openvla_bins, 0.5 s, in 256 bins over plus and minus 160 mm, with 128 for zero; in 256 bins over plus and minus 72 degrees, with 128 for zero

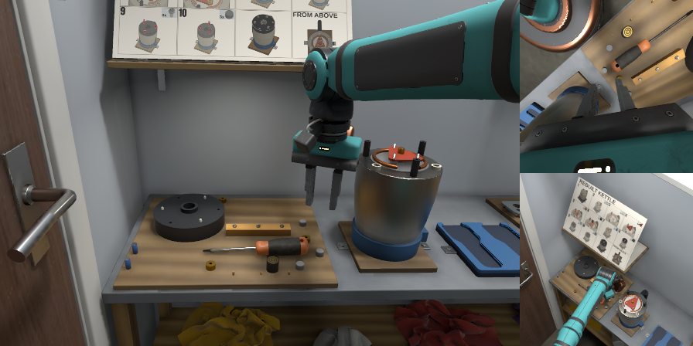R 113 50 681, -3 92 38, -93 -16 32, 32. Base. Camera 451, 3 -91 -41

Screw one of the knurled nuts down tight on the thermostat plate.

120 161 172 118 101 118 75 128 128 128
